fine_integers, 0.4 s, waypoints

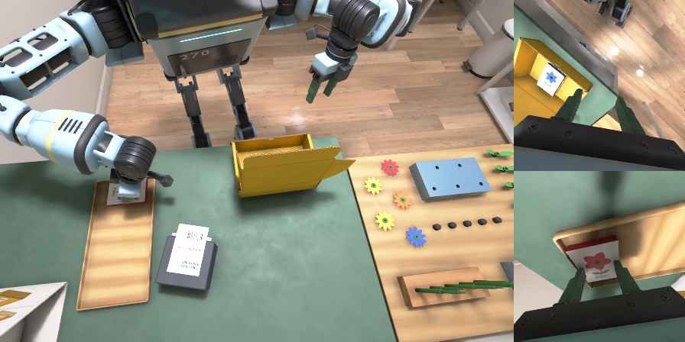R 444 -349 33, -11 -46 -88, 98 -22 -1, 51. L 397 241 171, 9 -16 -98, -24 95 -18, 60. Base. Camera 785 -102 707, -38 17 -91, 33 94 4
44373,-34859,3306,21756,17464,-5524,5131,39652,24123,17137,-3888,30330,-2675,5998,0,0,0

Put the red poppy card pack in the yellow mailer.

46638,-35381,3098,21775,17522,-5532,5184,39729,24098,17100,-3894,30341,-2671,5998,-1,4,1
